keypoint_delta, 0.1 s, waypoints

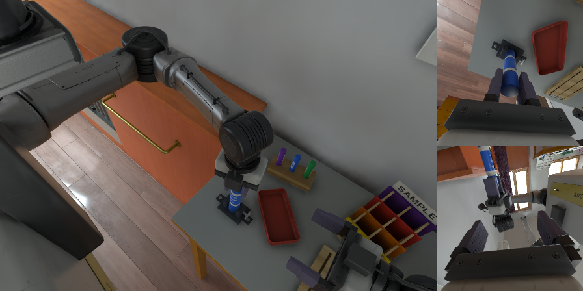R 167 457 147, -80 9 59, -59 0 -80, 94. L 55 520 291, 0 100 0, 91 0 -41, 29. Base. Camera 650, 2 79 61, 100 -2 0

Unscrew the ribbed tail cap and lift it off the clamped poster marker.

R500499501499502499500502499 L499497499497500523504501479 B500500500
